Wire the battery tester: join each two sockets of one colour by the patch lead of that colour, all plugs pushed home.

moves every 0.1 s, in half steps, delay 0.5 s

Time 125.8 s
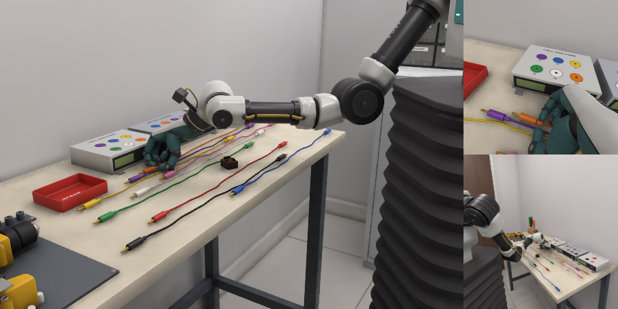C520 R453598501470588462421500562006t518529606i519556608m506544574r490540566l479539560e568557501

Ri501497498m500500497r500500497l501500497
Rt500505499i501497498m500500497r500500497
Rt499504499i500496498m500500497r500500497l501501497
Rm500500497r500500497
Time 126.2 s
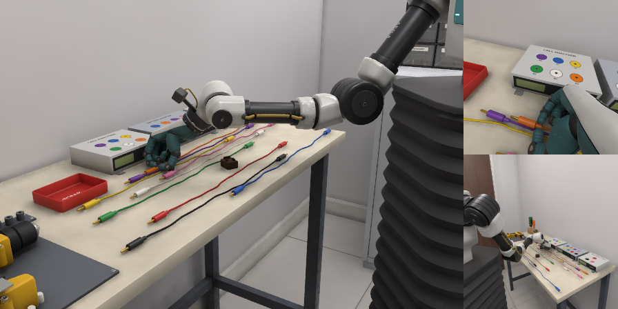C520 R453598501470588462422500562003t518528606i520550608m506544574r490540566l479539560e568557501

Ri501495497m500500497r500500497l500500498
Rt499503498m500500497r500500497l500500498
Rt499505498i501493496m500500497r500501498
R501494498t500507496i501491494m500500497r500501498l500501498
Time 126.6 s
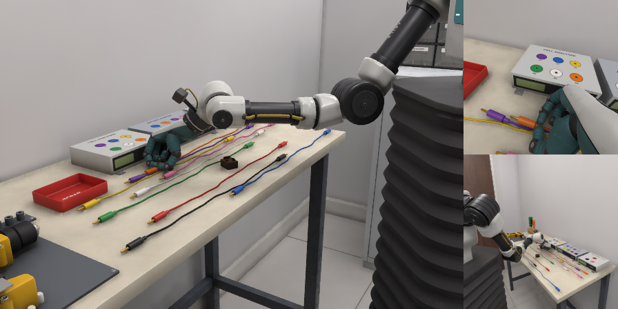C520 R453598501470588462422500562000t519532606i520549607m506544571r490540563l479539557e568557501

R501490498504498501500t500508496i500490493
R499482498516492500500m500501498r500501498
R499476498527486501500l500501499
R498470499535482501500
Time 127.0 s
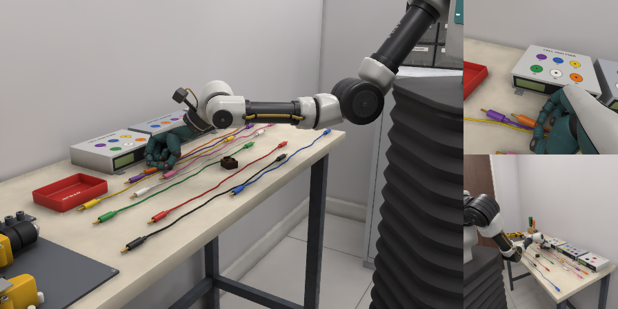C520 R453598501470588462421500562000t519533607i520550608m506544567r490540560l479540554e568557501

R498470501535482499500m500500499r499501499l500501499
R497466503535482499500
R497466505535482499500
R494464509537482501500
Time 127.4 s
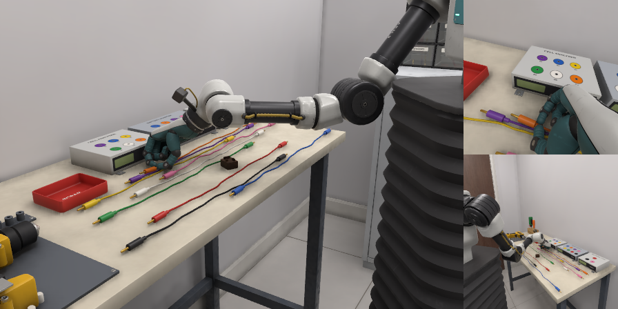C520 R453597501471589465420498560000t518534607i520550608m506544564r490541557l478541552e568557501

R491460510537482501500
R490458514535482499500
R489458518535482499500
R488458522535482499500
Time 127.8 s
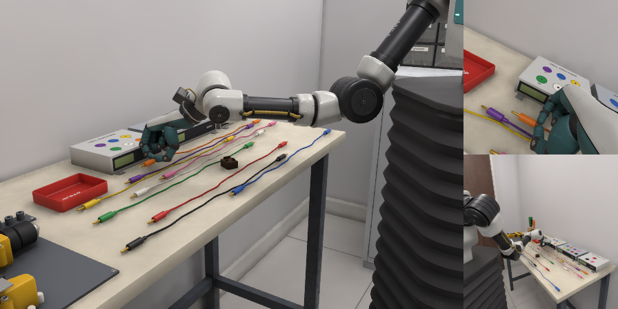C520 R453592502475595483414486548000t518534607i520550608m506545563r490542556l478542551e566556498

R488460524535482499500
R488460524535482499500
R486462523535482499500
R485464525535482501500
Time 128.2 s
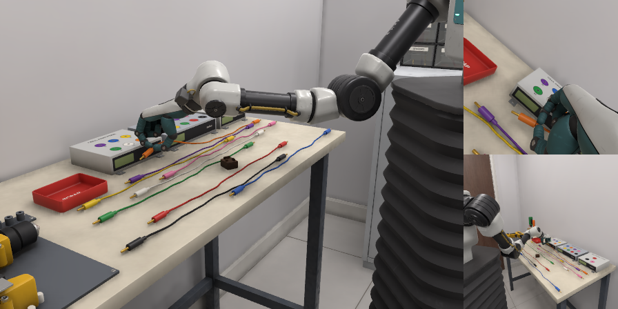C520 R451586505476597504409476532000t518534607i520550608m506545563r490542556l478542551e564554497

R485466525535482501500
R487470526535482499500
R487470526537480500500
R488476524535482499500
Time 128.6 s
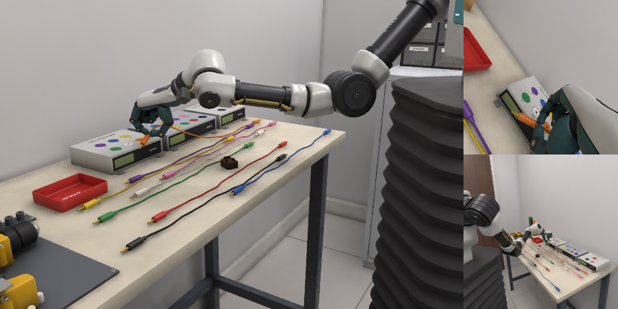C520 R448578510475594524405471514000t518534607i520550608m506545563r490542556l478542551e562552497

R488478524535482499500
R490482522535482501500
R490488520535480501500
R493494519535482499500
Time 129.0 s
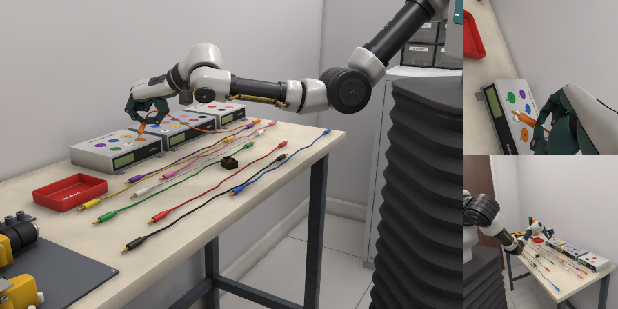C520 R444572516471586542405470495000t518534607i520550608m506545563r490542556l478542551e560550499

R493496517535482499500
R494504513535482499500
R498508508535482499500
R499512504535482501500
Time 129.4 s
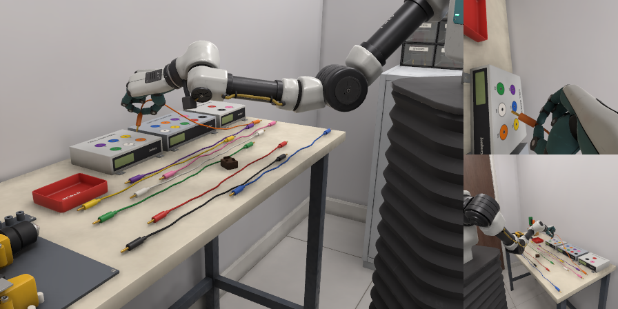C520 R441568522465574558406474477000t518534607i520550608m506545563r490542556l478542551e558550501

R502510501533482500500
R504506499521488499500
hold
R502496499
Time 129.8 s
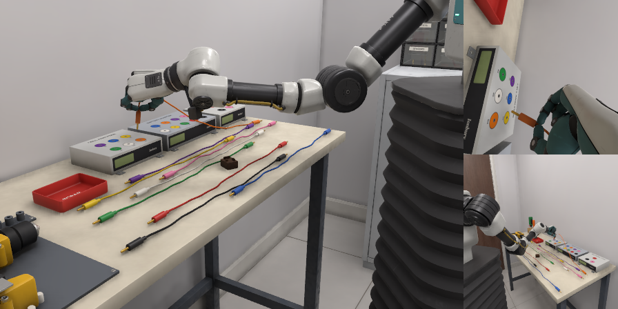C520 R439567526458559569410483460000t518534607i520550608m506545563r490542556l478542551e559551503

hold
hold
hold
hold
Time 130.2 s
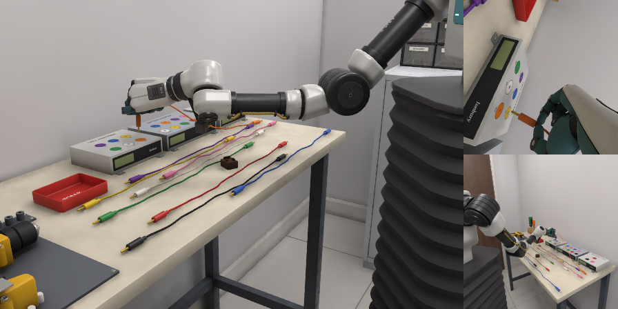C520 R439569527450544575415493448000t518534607i520550608m506545563r490542556l478542551e561553505

R502494501
hold
hold
hold
hold
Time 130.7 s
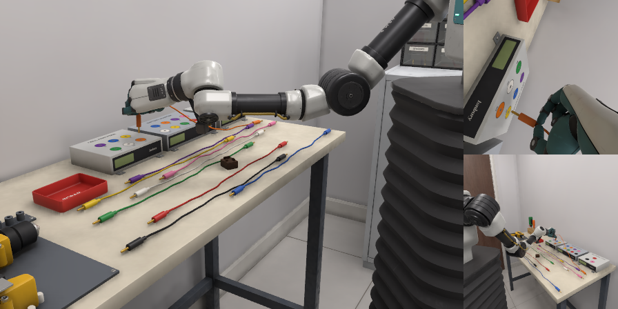C520 R439569527450544575415493447000t518534607i520550608m506545563r490542556l478542551e561553505

hold
hold
hold
hold
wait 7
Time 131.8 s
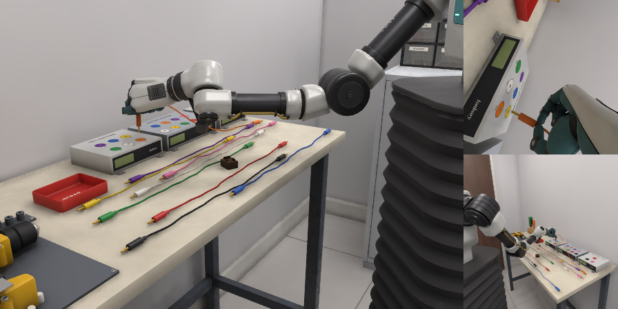C520 R439569527450544575415493447000t518534607i520550608m506545563r490542556l478542551e561553505

hold
hold
hold
hold
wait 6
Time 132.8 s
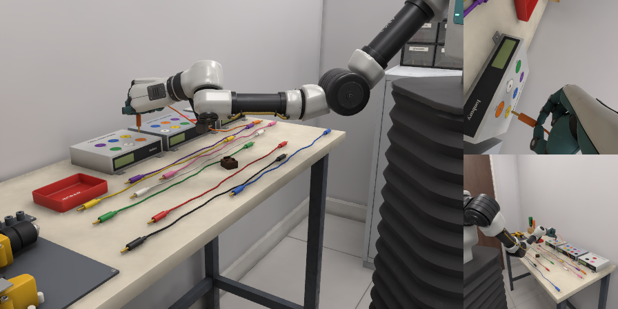C520 R439569527450544575415493447000t518534607i520550608m506545563r490542556l478542551e561553505

hold
hold
hold
hold
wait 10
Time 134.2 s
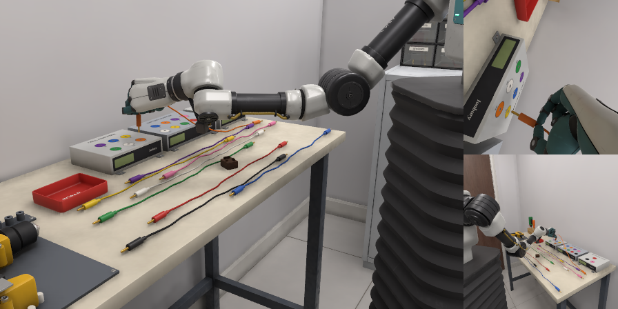C520 R439569527450544575415493447000t518534607i520550608m506545563r490542556l478542551e561553505

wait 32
R502490499
R503484497
R507478496486506498500
R512476495470510494500
R519484491463512492500
R526496486461512492500
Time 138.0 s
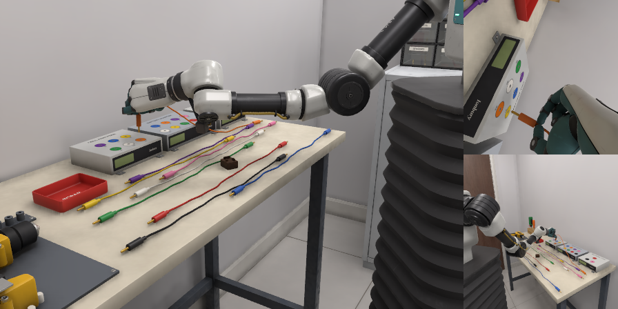C520 R439569527450544575415493447000t518534607i520550608m506545563r490542556l478542551e561553505

R533510486461514492500
R535514486461514492500
R535522486461514492500
R537528485461514492500
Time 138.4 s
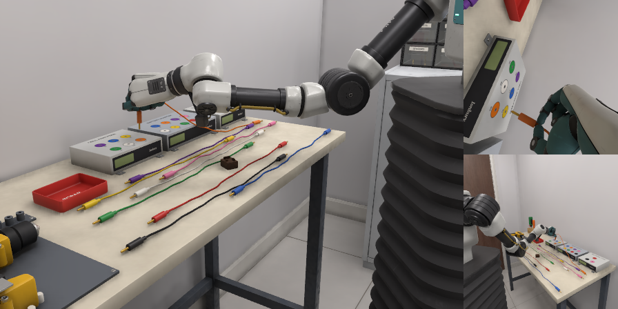C520 R440567527453551572413490451000t518534607i520550608m506545563r490542556l478542551e561552504

R537532487461514492500
R537534487461514492500
R537536487461514492500
R537536487461514492500
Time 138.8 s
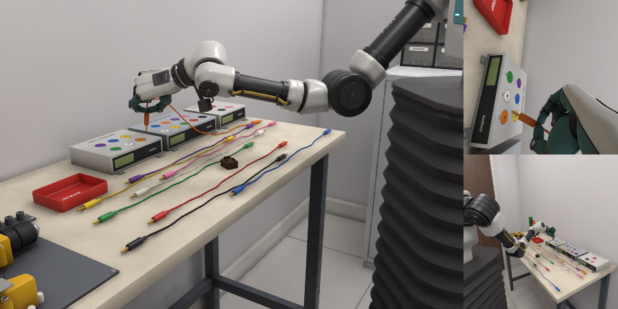C520 R445569524462571559409483462000t518534607i520550608m506545563r490542556l478542551e562553503

R536538489461514492500
R534538490461514492500
R532538490461512492500
R532534490461512492500
